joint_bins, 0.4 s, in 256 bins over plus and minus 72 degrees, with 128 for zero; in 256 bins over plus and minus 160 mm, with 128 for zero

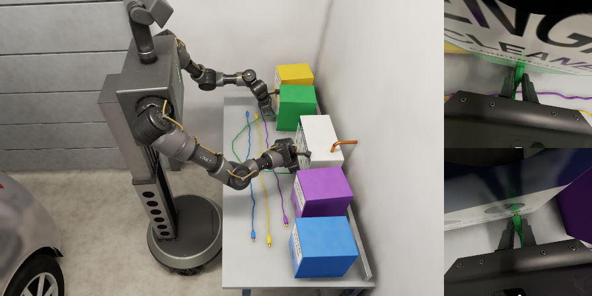R joints 40 6 -45 60 -34 -64 77, 645 -105 58, 43 -3 -90, -6 -100 1, 17. L joints 23 24 -14 79 -54 -57 57, 587 318 57, 43 -7 -90, -16 -99 -1, 17. Torso joints 937. Base. Camera 277 -959 1234, 0 66 -75, 100 -5 -4

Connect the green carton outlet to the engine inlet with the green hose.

121 132 130 145 125 119 132 0 122 130 131 138 124 126 133 1 128 129 128 128
